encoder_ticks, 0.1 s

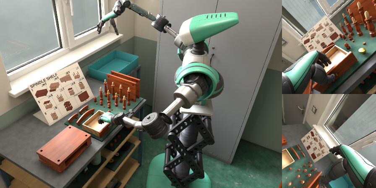R joints 113 37 -74 80 -103 94 -140, 556 -169 570, 0 0 -100, 100 0 0, 96, tips 15 -12 123, 21 106 124, 4 106 125, -13 107 122, -28 104 102. L joints 60 51 -98 96 -4 -17 79, 513 114 67, 28 -19 -94, -78 52 -34, 36, tips 15 -21 124, 21 -72 126, 4 -72 125, -12 -73 122, -28 -75 109. Torso joints 368. Base. Camera 163 1240 1112, 10 -82 -57, -99 -14 3
3330,2470,1208,2954,874,3118,460,96,15,-12,123,21,106,124,4,106,125,-13,107,122,-28,104,102,2735,2623,936,3137,2001,1853,2946,36,15,-21,124,21,-72,126,4,-72,125,-12,-73,122,-28,-75,109,368,0,0,2048

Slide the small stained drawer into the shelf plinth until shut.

3330,2470,1208,2954,874,3118,459,96,15,-12,123,21,106,124,4,106,125,-13,107,122,-28,104,102,2709,2614,955,3119,1979,1859,2953,36,15,-21,124,21,-72,126,4,-72,125,-12,-73,122,-27,-75,109,368,0,0,2048
